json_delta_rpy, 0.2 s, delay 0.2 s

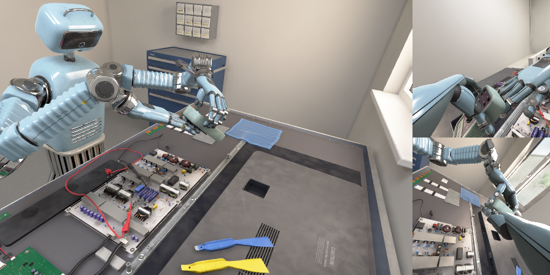R 554 -66 1019, -5 -5 -100, 52 85 -7, 54, tips 58 140 61, 29 205 86, 4 217 95, -19 206 88, -45 176 76. L 635 50 1073, -15 -45 -88, -87 48 -10, 76, tips 17 -40 129, 24 -132 128, 7 -132 128, -11 -132 123, -27 -130 106. Camera 955 -578 1395, -37 79 -48, 88 46 8

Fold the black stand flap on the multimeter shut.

{"right": {"position": {"x": -16.2, "y": -32.2, "z": -7.4}, "grip": 0.54, "index": {"index_x": -0.1, "index_y": -0.6, "index_z": 1.5}, "middle": {"middle_x": 0.6, "middle_y": -0.8, "middle_z": 2.3}, "ring": {"ring_x": -1.1, "ring_y": -0.2, "ring_z": 0.2}}, "left": {"position": {"x": 22.4, "y": -15.0, "z": -3.8}, "rotation": {"roll": 3.8, "pitch": -1.8, "yaw": 2.9}, "grip": 0.57, "ring": {"ring_x": 0.1, "ring_y": -0.9, "ring_z": 0.1}}}
